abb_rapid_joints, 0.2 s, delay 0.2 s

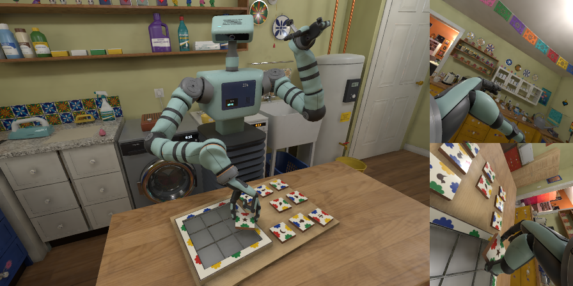R joints 38 48 -29 93 72 -67 -14, 576 -256 69, 36 -24 -90, 54 84 -1, 32, tips 12 8 105, 13 67 105, 5 38 53. L joints 68 12 -5 126 55 -100 124, 452 3 548, 32 -94 -10, -91 -28 -30, 81, tips 13 10 103, 18 -89 104, 3 -89 105. Torso joints 297. Camera 941 -482 487, -85 34 -40, 39 92 -5
T_ROB_R: MoveAbsJ [37.6,48.2,-28.5,93.4,71.6,-66.5,-14.3], vmax, fine, tool0;
T_ROB_R: g_MoveTo 31.8;
T_ROB_R: Set_thumb [12.5,8.2,104.6];
T_ROB_R: Set_index [12.5,67.4,105.1];
T_ROB_R: Set_middle [5.3,37.7,52.6];
T_ROB_L: MoveAbsJ [68.2,12.4,-4.6,126.4,55.1,-100.1,123.9], vmax, fine, tool0;
T_ROB_L: g_MoveTo 80.6;
T_ROB_L: Set_thumb [12.7,10.3,103.3];
T_ROB_L: Set_index [17.8,-89.0,104.3];
T_ROB_L: Set_middle [3.4,-89.5,105.3];
Set_torso [296.8];

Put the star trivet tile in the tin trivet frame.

T_ROB_R: MoveAbsJ [42.4,48.3,-24.0,70.9,107.6,-74.6,-64.9], vmax, fine, tool0;
T_ROB_R: g_MoveTo 16.7;
T_ROB_R: Set_thumb [12.9,22.6,103.4];
T_ROB_R: Set_index [13.8,52.9,103.2];
T_ROB_R: Set_middle [5.3,37.8,52.5];
T_ROB_L: MoveAbsJ [68.4,12.4,-4.5,126.4,55.2,-100.3,124.0], vmax, fine, tool0;
Set_torso [295.9];
